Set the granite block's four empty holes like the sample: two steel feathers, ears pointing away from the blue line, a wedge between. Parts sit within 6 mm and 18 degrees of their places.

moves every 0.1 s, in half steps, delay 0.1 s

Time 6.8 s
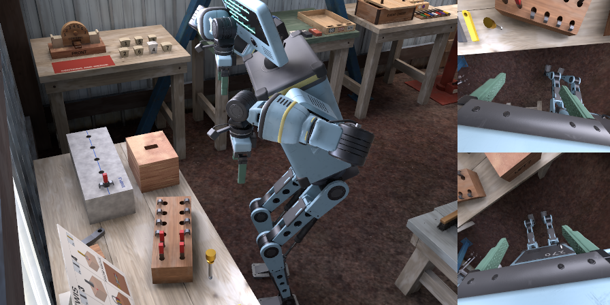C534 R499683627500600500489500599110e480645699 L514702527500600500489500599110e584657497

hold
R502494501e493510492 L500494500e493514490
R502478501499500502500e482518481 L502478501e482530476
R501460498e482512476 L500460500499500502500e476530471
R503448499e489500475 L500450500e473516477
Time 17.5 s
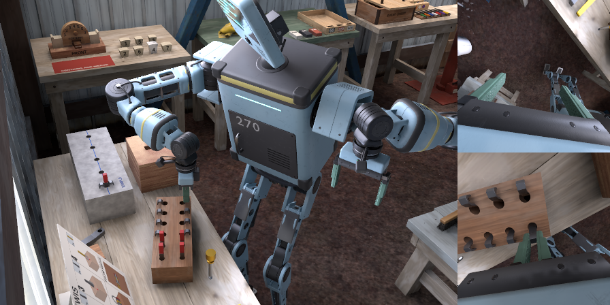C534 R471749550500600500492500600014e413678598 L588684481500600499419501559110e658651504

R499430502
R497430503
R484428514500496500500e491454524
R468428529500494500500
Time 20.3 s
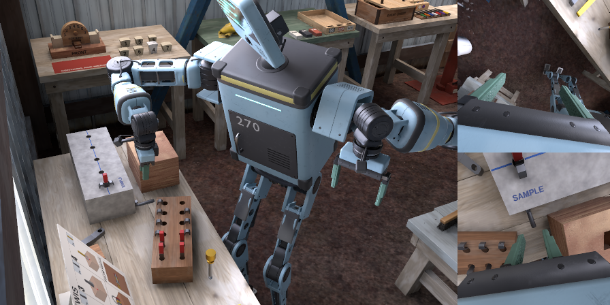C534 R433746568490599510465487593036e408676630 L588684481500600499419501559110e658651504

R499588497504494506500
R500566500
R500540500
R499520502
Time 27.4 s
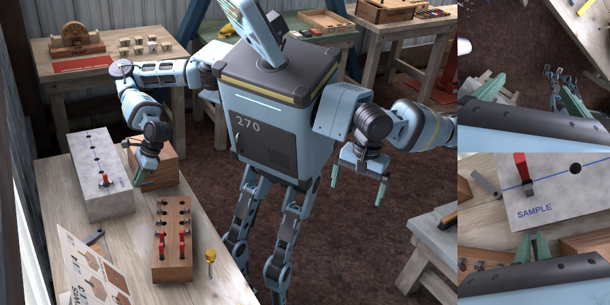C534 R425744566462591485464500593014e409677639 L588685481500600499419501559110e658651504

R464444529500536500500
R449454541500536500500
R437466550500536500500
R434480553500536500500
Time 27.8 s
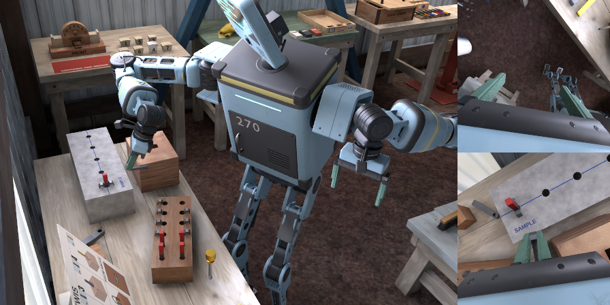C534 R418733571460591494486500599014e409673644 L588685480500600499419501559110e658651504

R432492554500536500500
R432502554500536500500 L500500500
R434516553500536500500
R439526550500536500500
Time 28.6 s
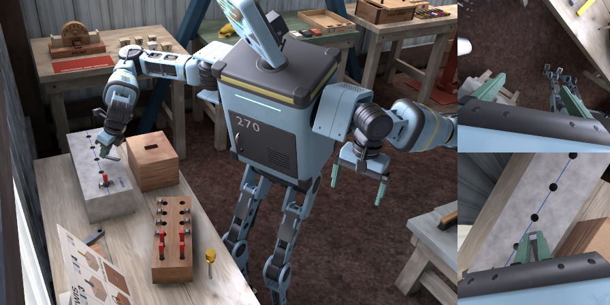C534 R393739593463591517542500591014e414673658 L588684481500600499419501559110e658651504

R500504500
hold
hold
hold
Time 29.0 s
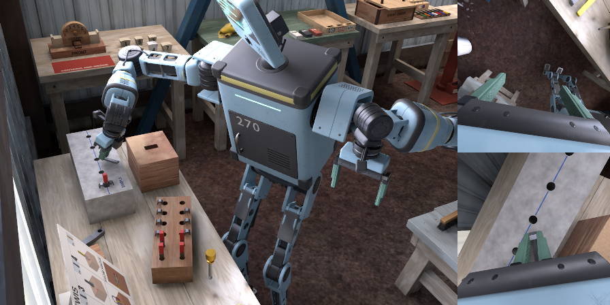C534 R393740593463591517543500590014e414673658 L588684481500600499419501559110e658651504

hold
R502514501
R500524500
R500522500
R500514500500500500517
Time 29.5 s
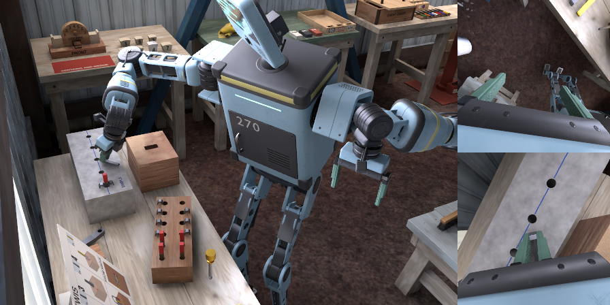C534 R393743593463591517543500590014e413674658 L588684481500600499419501559110e658651504

R500508500
hold
hold
R500500500499500497500
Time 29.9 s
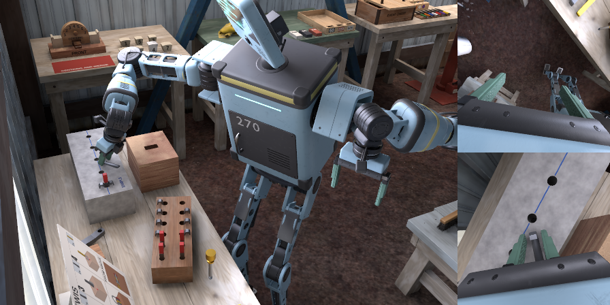C534 R393744593463591517543500590031e413675657 L588684481500600499419501559110e658651504

R500498500493500485500
R497498501487500472500
R497498501484500467500
R500502500484498467500
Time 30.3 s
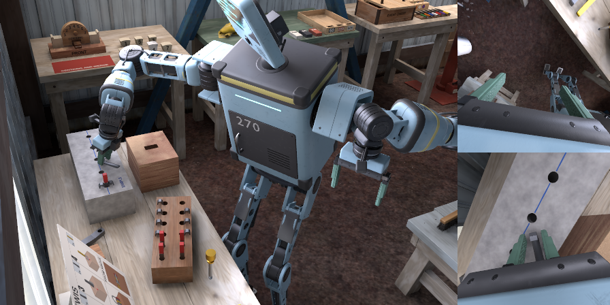C534 R392744593480597510543500590031e415673661 L588684481500600499419501559110e658651504

R501502498484498467500
R500502500484500467500
R498500499484500467500
R497498501484500467500
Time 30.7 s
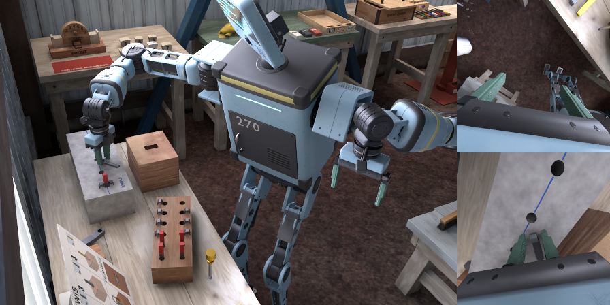C534 R392745593505600498542500591031e416673664 L588684481500600499419501559110e658651504

R498496499483500466500
R500496500483498464500
R500498500485498465500
R500498500484500467500
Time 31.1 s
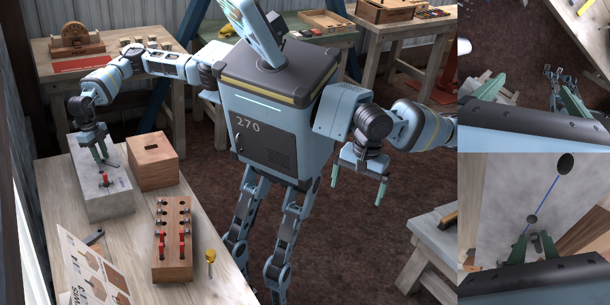C534 R392744593531594486542500591031e416673663 L588684481500600499419501559110e658651504

R500496500484500467500e492500482
R499496502484498467500
R498496499484500467500
R500500500485500465500
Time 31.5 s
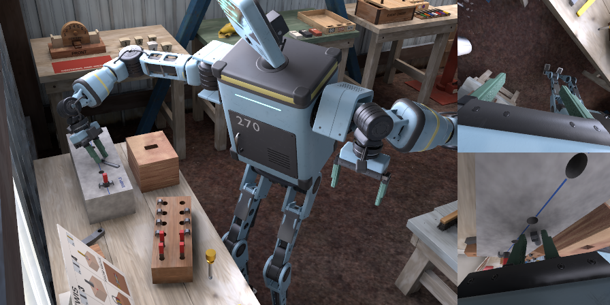C534 R392743593554581475542500591031e414675658 L588684481500600499419501559110e658651504

R498498499484498467500
R500498500486498469500
R500498500492500480500
hold
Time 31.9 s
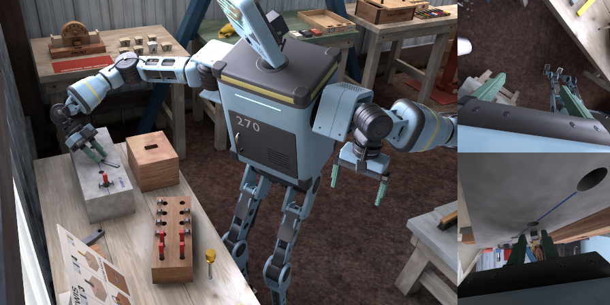C534 R392743593569565469541500591031e412678652 L588684481500600499419501559110e658651504

R500500500500500500500
R502500501
hold
hold
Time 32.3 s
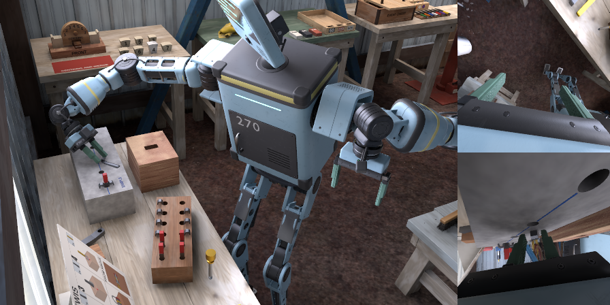C534 R392743593570564468541500591031e412679651 L588684481500600499419501559110e658651504

R504508501
R506512502500500500470
R504510501
hold
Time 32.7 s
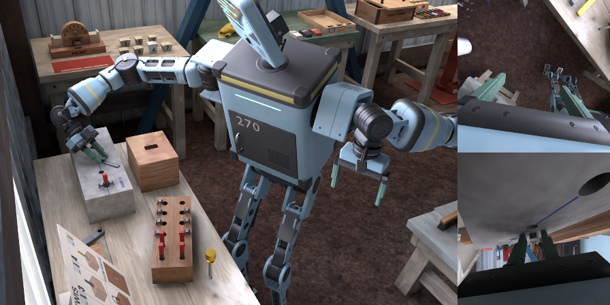C534 R392744593570564468541500591015e412679652 L588684481500600499419501559110e658651504

hold
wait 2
R499494502
R499486502501500503500
R498474506499494515500
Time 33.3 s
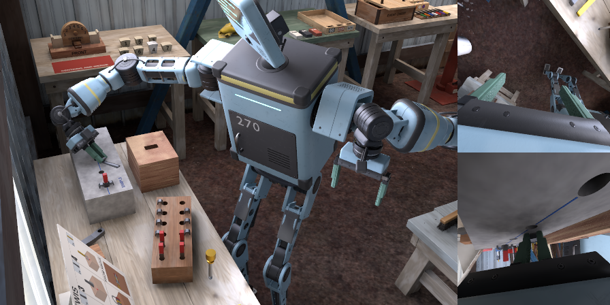C534 R392743594570564469541500591014e412678653 L588685481500600499419501559110e658651504

R493468512499490527500
R491466518501488532500
R490470522501488532500
R489472524501486532500
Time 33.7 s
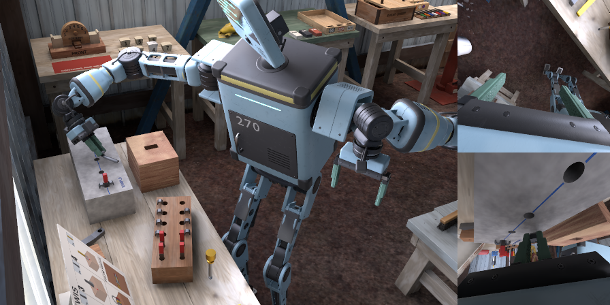C534 R391737596558577474533507594014e415673661 L588684481500600499419501559110e658651504

R486474527501486532500
R485476529501488532500
R487478531499488533500
R486480533499486533500
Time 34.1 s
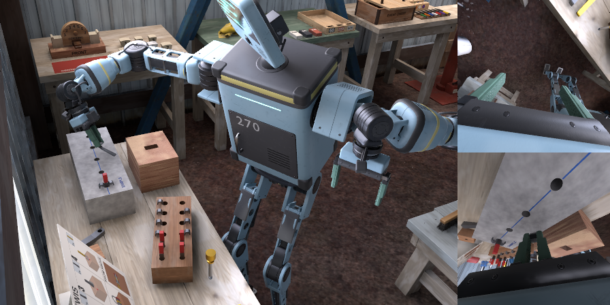C534 R388731602539590479521514597014e420670671 L588684481500600499419501559110e658651504

R485480535501486532500
R483482534501488532500
R483484534501488532500
R485486537501488532500
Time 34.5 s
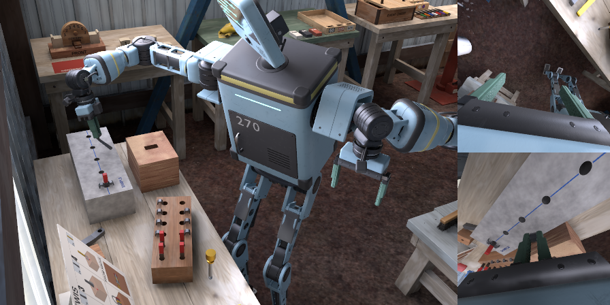C534 R385727610517597482507517598014e426669679 L588684481500600499419501559110e658651504

R483486536501488532500
R482488538501486532500e535502538
R482490538500486534500
R483490536499488533500
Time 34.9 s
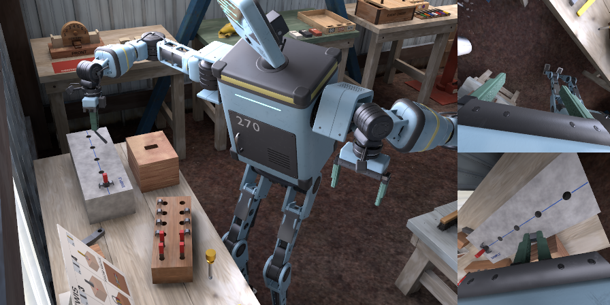C534 R381724618494598483492516598014e434668688 L588685481500600499419501559110e658651504

R484490539499488532500
R484492539501488532500
R482494538500488534500
R482494538500488534500e548506532
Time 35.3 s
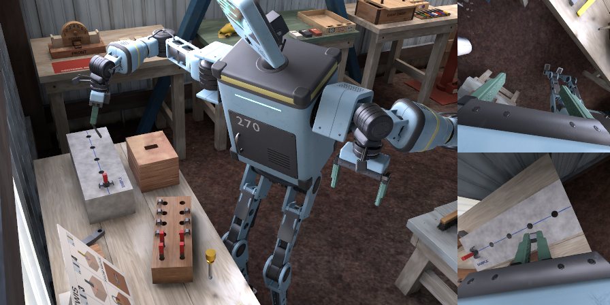C534 R377722627471594482479512597014e444667696 L588684481500600499419501559110e658651504

R482496538501488532500
R483500536499486532500
R485504535499486532500
R486506527500488534500
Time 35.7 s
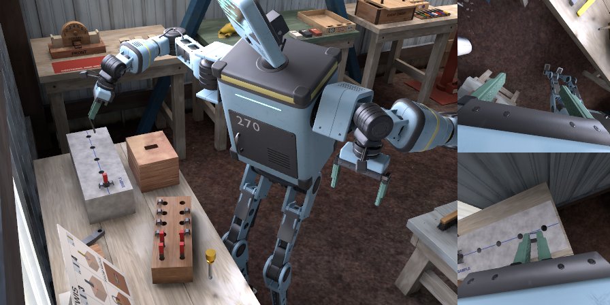C534 R373722635450584477467506594014e455668703 L588684481500600499419501559110e658651504

R489508517501490532500
R495508509500492519500e526512511
R499508504e509512503
hold
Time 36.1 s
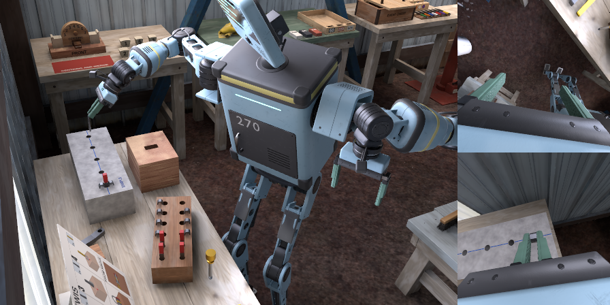C534 R372723638438573473460499591014e461671705 L588684481500600499419501559110e658651504

hold
hold
hold
hold
R495504496
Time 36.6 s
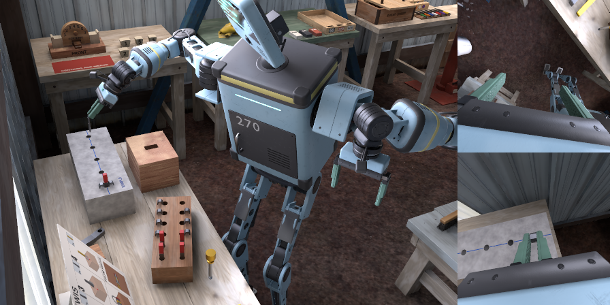C534 R372724638438574474460499592014e461671705 L588684481500600499419501559110e658651504

R493510491
R496514494
R498514499
R500516500
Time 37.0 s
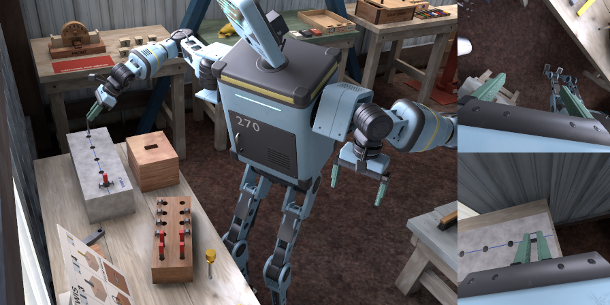C534 R370726637438574474460499592014e459671704 L588684481500600499419501559110e658651504

R500516500
R500518500
R500524500
R502538501e495516496
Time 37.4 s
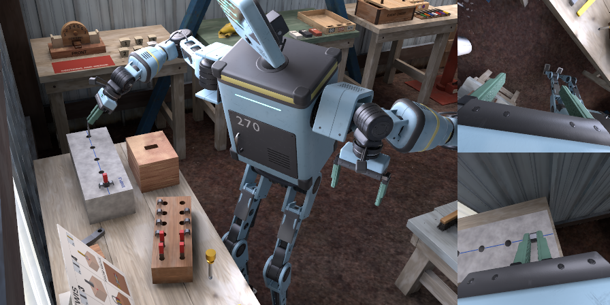C534 R370731637438574473460499592014e458672704 L588684481500600499419501559110e658651504

R502548501
R502550501
R501546503
R502530501
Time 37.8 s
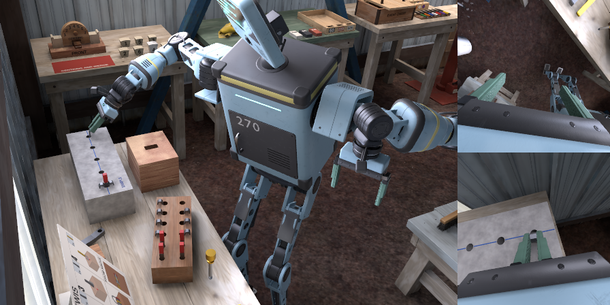C534 R371741637438574473460499591014e456675703 L588684481500600499419501559110e658651504

R502516501500500500521
hold
hold
hold
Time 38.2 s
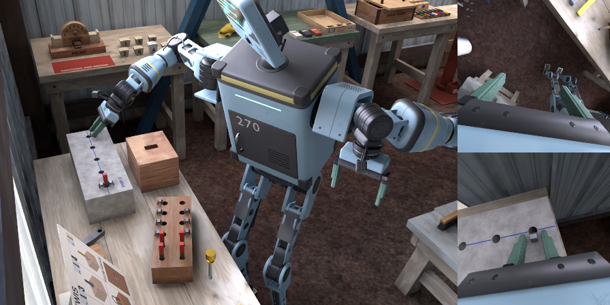C534 R371744638438574473460499591035e456676703 L588684481500600499419501559110e658651504

hold
hold
R500480500e506500502
R504460495
R525460473503504492500
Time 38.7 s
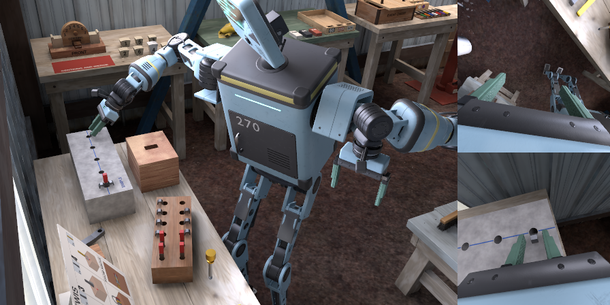C534 R371739637438574473460499591035e457675703 L588684481500600499419501559110e658651504

R546470449505508487500
R559482432504508482500e468502484
R566492424504506482500e456506475
R569496421504506482500e444502467
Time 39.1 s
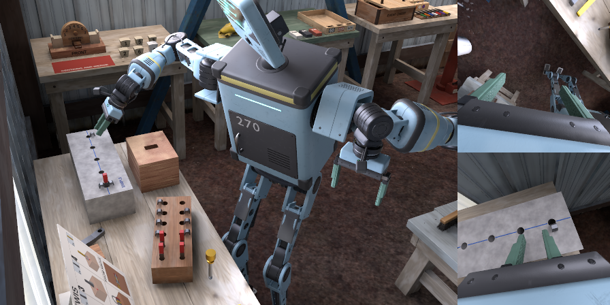C534 R383735623446581479465500594035e451675700 L588684481500600499419501559110e658651504

R569498421504508482500e434496459
R569498421504508482500e427494448
R570500419504508482500e422496438
R570502419504508482500e420494427
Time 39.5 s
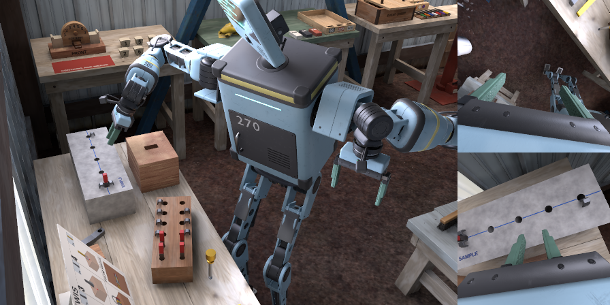C534 R399734606456588485471502596035e435674689 L588685481500600499419501559110e658651504

R569502421504506482500
R569502421504506482500
R572502420504508482500
R572504420504508482500
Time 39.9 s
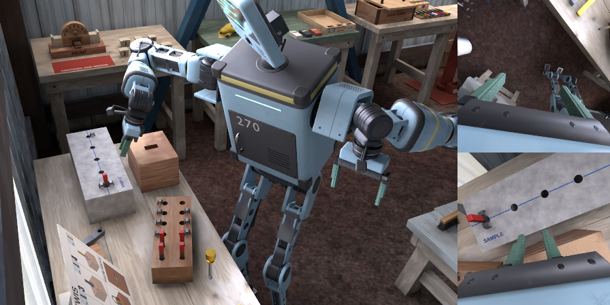C534 R414735588467594490476502597035e418671668 L588684481500600499419501559110e658651504

R570504419502508482500e450484386
R569506421502508482500e462484382
R571508421504506482500e471488379
R572514420504506482500e480492380
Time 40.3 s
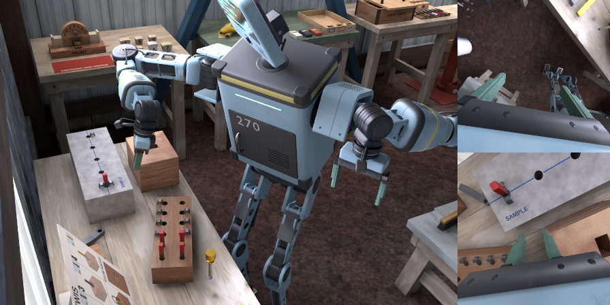C534 R430736570479598495483502598035e409668641 L588684481500600499419501559110e658651504

R569518421502508482500e491498384
R568524423502508482500
R564532428504506482500
R549540446504506482500
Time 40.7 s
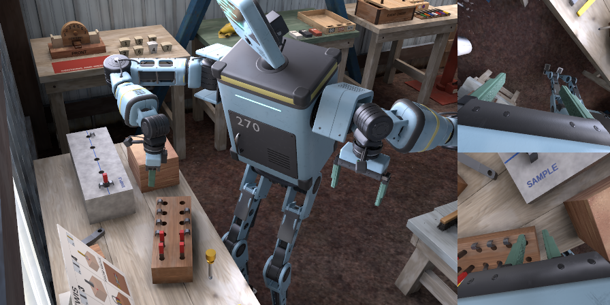C534 R445742553492600499489500599035e408669617 L588684481500600499419501559110e658651504

R531540469502506484500
R514528486500504489500
R503512497
R500504500
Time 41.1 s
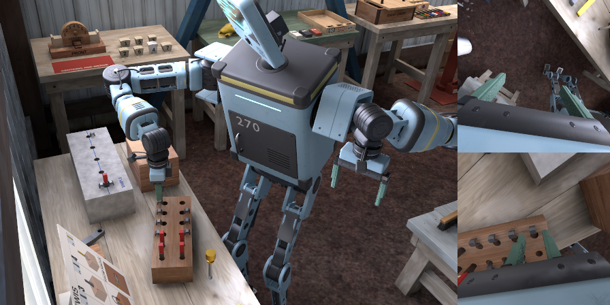C534 R449748549500600500492500600035e409673612 L588684481500600499419501559110e658651504

hold
hold
hold
hold
R500518500
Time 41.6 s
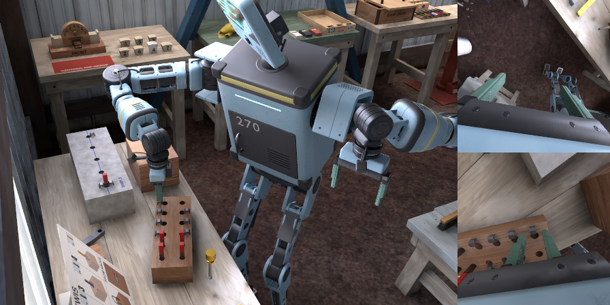C534 R449748549500600500492500600035e409673612 L588684481500600499419501559110e658651504

R499536497
R499538497
R499528497
R500514500
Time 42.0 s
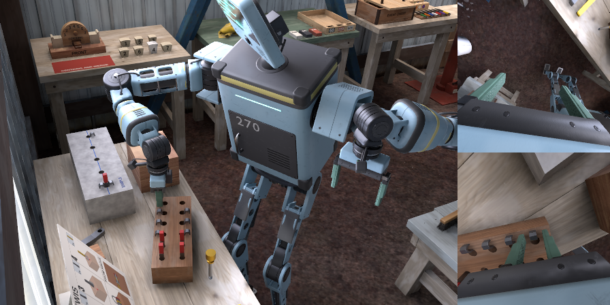C534 R449755549500600500492500600035e410677610 L588684481500600499419501559110e658651504

hold
hold
R500502500500500500466
hold
R500500500
